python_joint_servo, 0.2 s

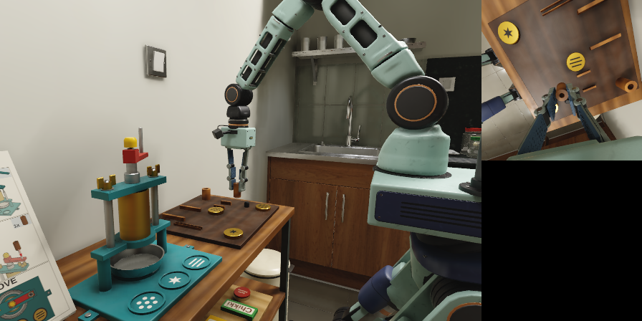R joints 9 34 -1 107 1 38 -94, 500 -80 106, 1 0 -100, 99 -10 1, 23. Torso joints 343. Base. Camera 78 727 339, 45 -88 -17, -89 -46 1
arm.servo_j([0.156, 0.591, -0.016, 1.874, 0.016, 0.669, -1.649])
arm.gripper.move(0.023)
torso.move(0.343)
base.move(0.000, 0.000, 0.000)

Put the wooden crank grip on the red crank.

arm.servo_j([0.080, 0.531, -0.010, 1.849, 0.010, 0.757, -1.564])
arm.gripper.move(0.000)
